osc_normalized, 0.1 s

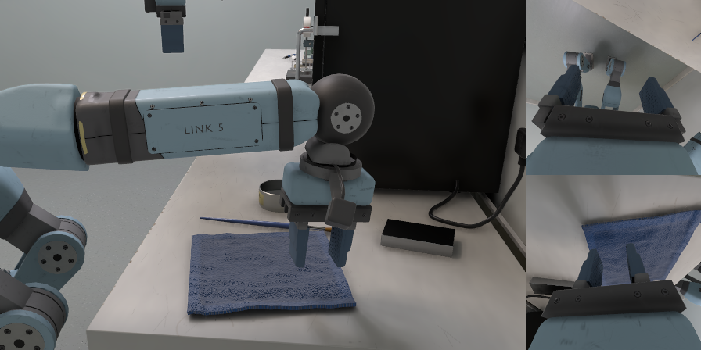R 664 -599 63, -9 1 -100, -100 -3 9, 39. L 505 -79 247, 0 0 -100, 0 -100 0, 94. Camera 505 -1160 377, 15 92 -35, 99 -16 1

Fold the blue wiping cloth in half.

[0.051, -0.030, -0.046, 0.001, 0.015, -0.027, 0.17, 0.000, 0.000, 0.000, 0.000, 0.000, 0.000, -1.00]
